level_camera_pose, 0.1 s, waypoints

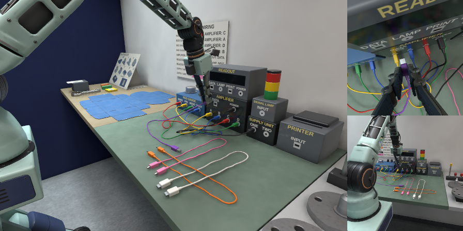R 128 227 811, 25 95 19, 56 1 -83, 15. Base. Camera 355, -1 35 94, 100 3 0
R532557453525595519556501417015 B500500500

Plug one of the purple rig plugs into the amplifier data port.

R534560454526595520557502418000
